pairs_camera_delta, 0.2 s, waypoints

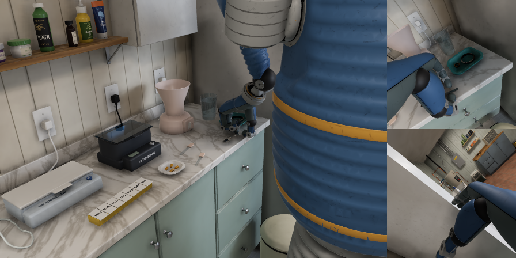R 395 -436 1236, -51 -19 84, 85 -25 46, 154, tips 26 -17 196, 37 167 199, 7 168 200, -22 168 194. L 194 23 1467, 12 87 47, 72 25 -64, 9, tips 29 -50 176, 32 -100 178, 11 -70 120, -18 -65 107. Camera 624, -5 -91 -40

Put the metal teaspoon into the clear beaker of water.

R: position x=+0 y=+0 z=+0 rotation rx=+0.1 ry=+0.0 rz=+0.0 | L: position x=+0 y=+2 z=+0 rotation rx=-0.2 ry=+0.1 rz=+0.0 grip=-6 thumb thumb_x=+0 thumb_y=-4 thumb_z=+0 index index_x=+1 index_y=+5 index_z=+0 middle middle_x=+0 middle_y=+0 middle_z=+0 ring ring_x=+0 ring_y=+0 ring_z=+0
